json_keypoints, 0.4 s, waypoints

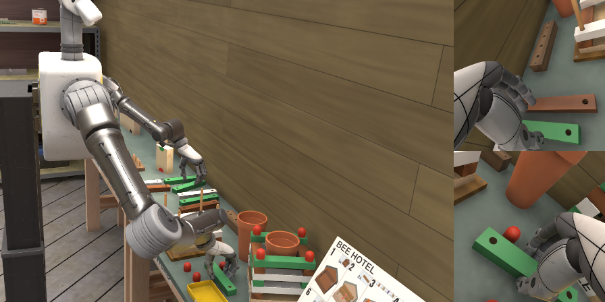R 472 -248 17, 0 0 -100, 99 15 0, 27, tips 15 30 134, 25 73 135, 7 73 135, -11 72 132. L 536 317 114, 0 0 -100, -70 71 0, 41, tips 14 -22 134, 25 -79 135, 7 -79 135, -11 -80 131. Camera -37 -1546 926, 34 88 -33, 94 -34 7
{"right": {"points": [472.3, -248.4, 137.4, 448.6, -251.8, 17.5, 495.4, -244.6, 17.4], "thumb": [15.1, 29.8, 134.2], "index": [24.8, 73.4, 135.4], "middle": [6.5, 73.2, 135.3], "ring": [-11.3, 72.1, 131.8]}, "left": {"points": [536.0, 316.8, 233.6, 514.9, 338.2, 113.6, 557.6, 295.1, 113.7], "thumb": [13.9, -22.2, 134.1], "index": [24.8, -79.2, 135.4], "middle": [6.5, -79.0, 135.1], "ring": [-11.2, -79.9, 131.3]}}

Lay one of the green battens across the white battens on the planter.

{"right": {"points": [472.2, -248.2, 141.5, 456.0, -250.6, 21.6, 487.9, -245.6, 21.5], "thumb": [17.1, 51.2, 127.7], "index": [23.8, 61.4, 132.4], "middle": [6.5, 66.2, 133.1], "ring": [-11.2, 68.7, 130.9]}, "left": {"points": [536.0, 316.9, 233.6, 514.7, 338.4, 113.6, 557.6, 295.1, 113.7], "thumb": [13.8, -22.3, 134.1], "index": [24.8, -79.7, 135.4], "middle": [6.5, -78.7, 135.1]}}
